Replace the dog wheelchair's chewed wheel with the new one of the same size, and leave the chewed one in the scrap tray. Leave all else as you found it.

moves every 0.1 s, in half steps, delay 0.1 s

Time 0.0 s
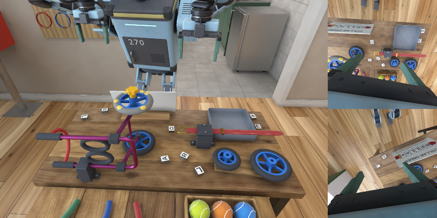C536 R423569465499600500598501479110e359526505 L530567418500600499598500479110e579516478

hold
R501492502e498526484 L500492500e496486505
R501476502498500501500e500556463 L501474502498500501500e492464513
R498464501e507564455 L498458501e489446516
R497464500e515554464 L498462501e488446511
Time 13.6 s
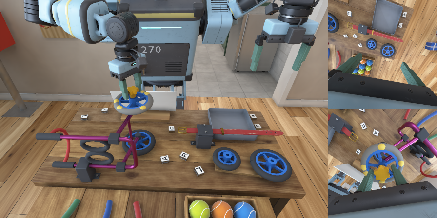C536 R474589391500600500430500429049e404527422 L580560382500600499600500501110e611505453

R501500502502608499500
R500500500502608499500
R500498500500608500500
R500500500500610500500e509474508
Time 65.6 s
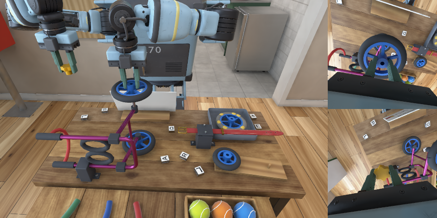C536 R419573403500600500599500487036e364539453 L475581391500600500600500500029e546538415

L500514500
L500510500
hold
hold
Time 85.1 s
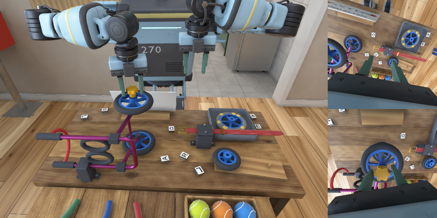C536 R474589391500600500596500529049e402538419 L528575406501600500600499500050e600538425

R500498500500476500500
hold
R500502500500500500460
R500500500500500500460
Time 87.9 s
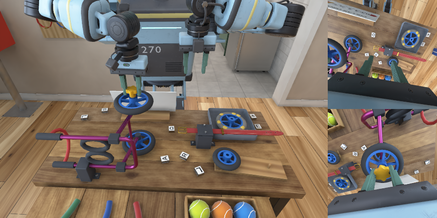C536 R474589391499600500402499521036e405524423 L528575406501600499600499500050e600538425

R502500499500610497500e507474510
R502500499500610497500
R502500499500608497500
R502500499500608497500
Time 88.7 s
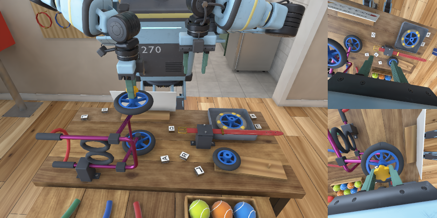C536 R474589391499600500503500600036e408515426 L528575406501600500600499500050e600538425

hold
R502500499499500498513
hold
R500500500
hold
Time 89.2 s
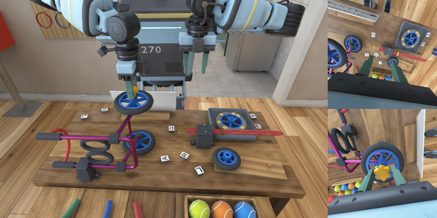C536 R474589391500600500504500600049e408515426 L528575406501600499600499500050e600538425

R500500500500492500500
R500500500500454500500
R500500500500414500500e491516494
R500500500500396500500
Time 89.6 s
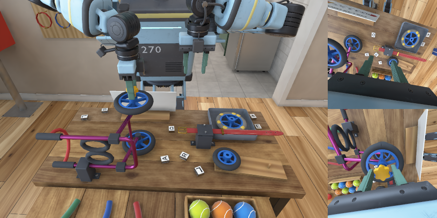C536 R474589391500600500490500600049e408516426 L528575406501600499600499500050e600538425

R500500500498392501500
R499500498498390501500
R500500500500390500500
R500502500500392500500e492522493
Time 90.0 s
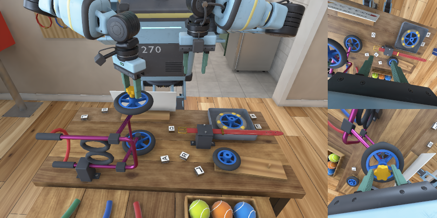C536 R474589391500600500423500563049e406521424 L528575406501600499600499500050e600538425

R500500500497392500500
R500500500497392500500
R500500500500390500500e498516494
R500502500501390502500
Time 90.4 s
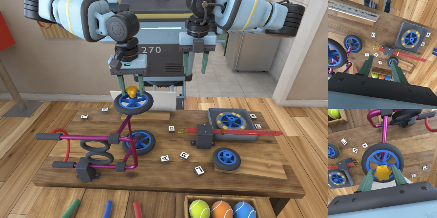C536 R474589391500600499401500488049e404526423 L528575406501600499600499500050e600538425

R500500500498390501500
R500502500498392501500
R500498500500392500500
R500500500500392500500e498512497
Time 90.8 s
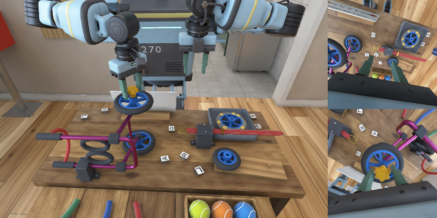C536 R474589391500600500440500420049e403530421 L528575406501600500600499500050e600538425

R500500500500390500500
R500500500497390500500
R500500500497392500500
R498500501498390501500e498514497
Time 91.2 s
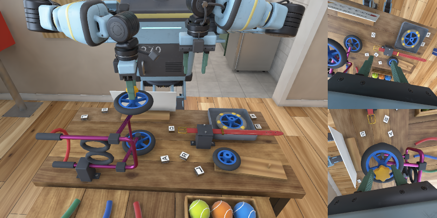C536 R474589391500600500516500401049e403533421 L528575406501600499600499500050e600538425

R500500500501390502500
R500500500500392500500
R499500498498392501500e499510498
R499500498498390501500
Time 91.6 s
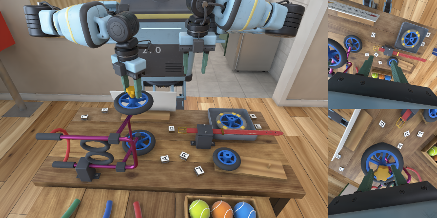C536 R474589391500600500582500443049e402537420 L528575406501600499600499500050e600538425

R500500500500390500500
R500504500500392500500e500510497
R500500500498398501500
R501500502498436501500
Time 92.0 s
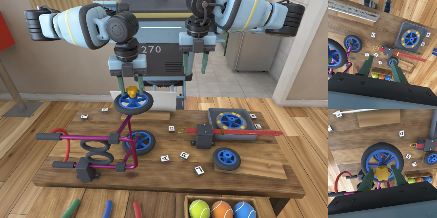C536 R474589391500600500598500520049e402539419 L528575406501600500600499500050e600538425

R500498500500476500500
R500500500
R500500500500500500460
R500500500500500500460
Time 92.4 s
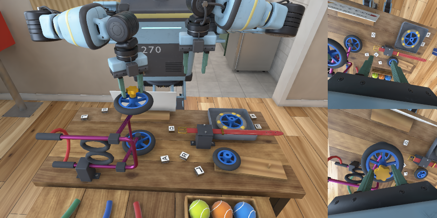C536 R474589391500600500588500547049e402539419 L528575406501600499600499500050e600538425

R500500500500500500460
R500500500500500500490
R500500500500508500490
R500500500500546500490
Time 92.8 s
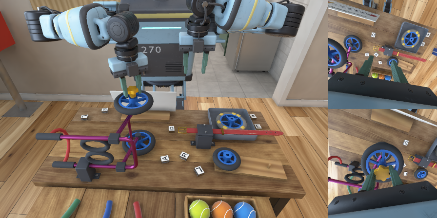C536 R474589391500600500588500547036e402539419 L528575406501600499600499500050e600538425

R500500500500586500500
R500500500502604499500
R500500500502608499500e498486504
R500500500502610499500
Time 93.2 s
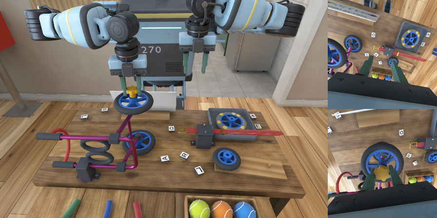C536 R474589391500600500600500507036e402539419 L528575406501600500600499500050e600538425

R500500500502610499500
R500500500502610499500e501482504
R500500500500610497500
R500500500500610497500
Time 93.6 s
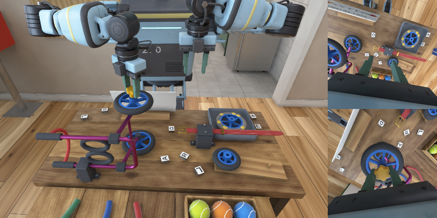C536 R474589391499600500574500433036e403535420 L528575406501600500600499500050e600538425

R500500500500608497500
R500500500500608497500e499482506
R500500500500610497500
R500500500500610497500
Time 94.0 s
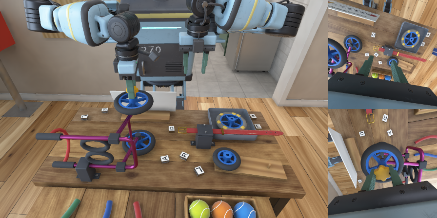C536 R474589391499600500504500400036e403532421 L528575406501600500600499500050e600538425

R500500500500608497500
R500500500500608497500e502482506
R500500500500610497500
R500500500500610497500
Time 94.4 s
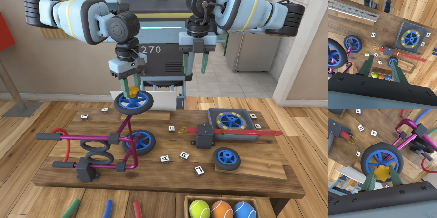C536 R474589391499600500430499428036e404528422 L528575406501600500600499500050e600538425

R500500500500610497500
R500500500500610497500e505480506
R500500500500610497500
R502500499500610497500
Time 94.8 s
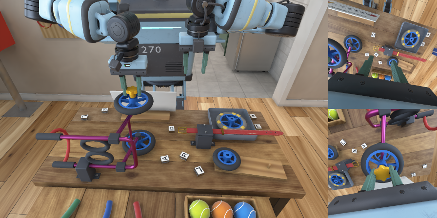C536 R474589391499600500401499511036e405524423 L528575406501600500600499500050e600538425

R502500499500608497500
R503500500499608498500e507474510
R503500500499610498500
R503500500500610497500
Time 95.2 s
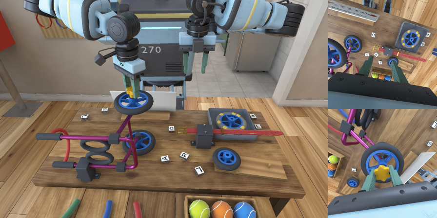C536 R474589391499600500439499579036e406520424 L528575406501600499600499500050e600538425

R503500500499602498500
R502500499499564498500
R502500499499524498500
hold
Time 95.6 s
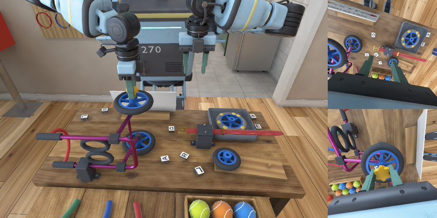C536 R474589391499600500502500600036e408516426 L528575406501600500600499500050e600538425

hold
R503500500499500498513
hold
hold
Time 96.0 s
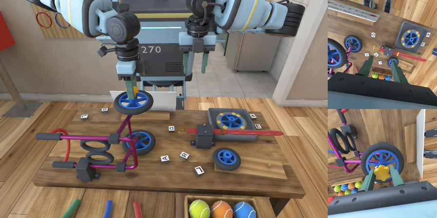C536 R474589391500600500504500600040e408516426 L528575406501600499600499500050e600538425

hold
R497500500500492500500
R497500500500454500500e496506498
R500500500500414500500
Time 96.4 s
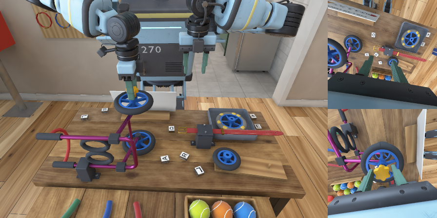C536 R474589391500600500498500600049e408516426 L528575406501600499600499500050e600538425

R500500500498396501500
R500502500498392501500
R500500500500390500500
R500500500500390500500e491520494
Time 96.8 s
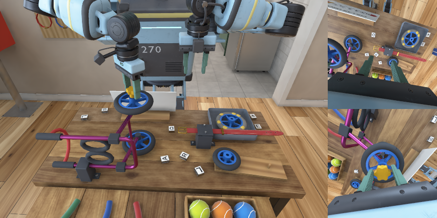C536 R474589391500600500429500571049e406520424 L528575406501600500600499500050e600538425

R499500498499392498500
R500500500498392501500
R500500500498390501500
R500502500498390501500e496516495
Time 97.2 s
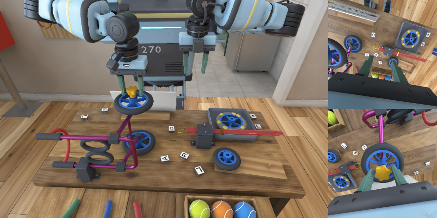C536 R474589391500600500400500498049e404525423 L528575406501600499600499500050e600538425

R500500500500392500500
R500500500500390500500
R500500500500390500500
R500500500498392501500e495512496
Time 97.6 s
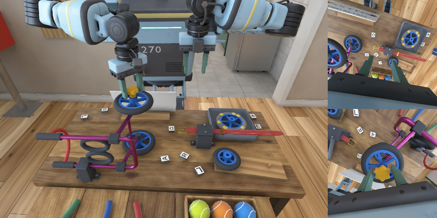C536 R474589391500600500432500426049e403529422 L528575406501600499600499500050e600538425

R500500500497392500500
R500500500500392500500
R500500500500392500500
R499500498498390501500e498514497
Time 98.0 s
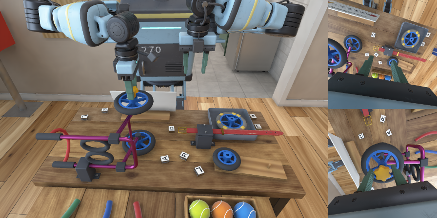C536 R474589391500600500506500400049e403533421 L528575406501600499600499500050e600538425

R498502501498390501500 Le501496502
R500500500500390500500
R500498500500392500500
R500502500498392501500e500510497
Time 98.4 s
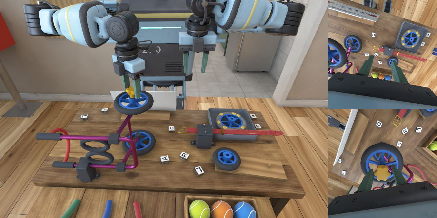C536 R474589391500600500576500435049e402536420 L528575406501600499600499500050e600537425

R500500500498390501500
R500500500500390500500
R500500500500392500500
R500500500498398501500e499510498
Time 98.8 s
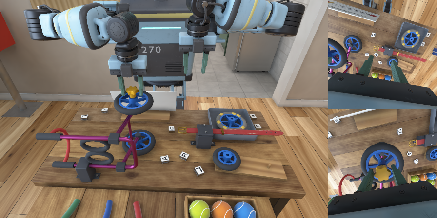C536 R474589391500600500600500510049e402539419 L528575406501600500600499500050e600538425

R500502500498436501500
R500500500500476500500
hold
R500500500500500500460
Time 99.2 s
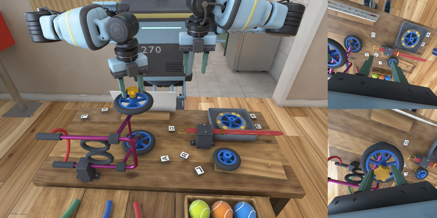C536 R474589391500600500588500547049e402540419 L528575406501600499600499500050e600538425

R500500500500500500460
R500500500500500500460
R500500500500500500490
R500500500500508500490
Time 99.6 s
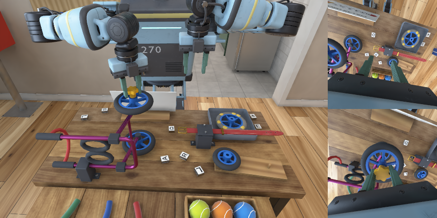C536 R474589391500600500588500547036e402540419 L528575406501600499600499500050e600538425

R500500500500546500490
R500500500500586500500e500488503
R500500500502606499500
R500500500502610499500
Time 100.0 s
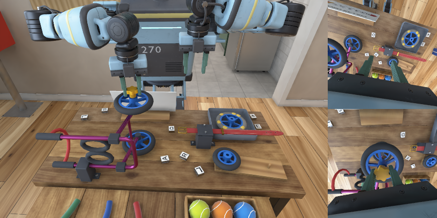C536 R474589391500600500600500507036e402539419 L528575406501600499600499500050e600538425

R500500500502610499500e498486504
R500500500502610499500
R500500500502610499500
R500500500500610497500e496486505
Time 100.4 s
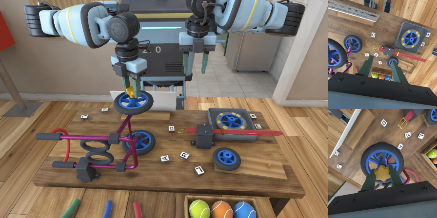C536 R474589391499600499574500432036e403536420 L528575406501600500600499500050e600538425

R500500500502610496500
R500500500502610496500
R500500500500612497500e499482506
R500500500500610497500
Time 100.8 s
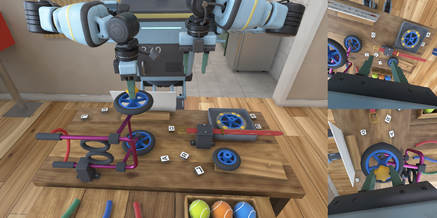C536 R474589391500600500501500400036e403534420 L528575406501600500600499500050e600538425

R500500500500610497500
R500500500500610497500
R500500500502610499500e503478508
R500500500502610499500
